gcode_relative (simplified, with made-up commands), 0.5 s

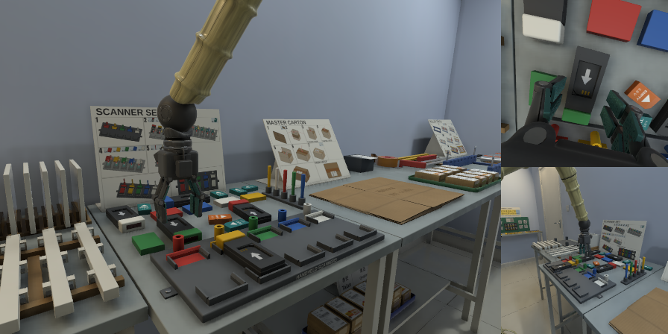R 783 -12 57, 0 1 -100, -19 -98 -1, 72. Base. Camera 187 332 297, 71 -68 -19, -69 -72 2

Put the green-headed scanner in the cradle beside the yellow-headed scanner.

G91 G1 X0.5 Y2.9 Z-0.1 A0.0 B0.0 C2.2 S71.6
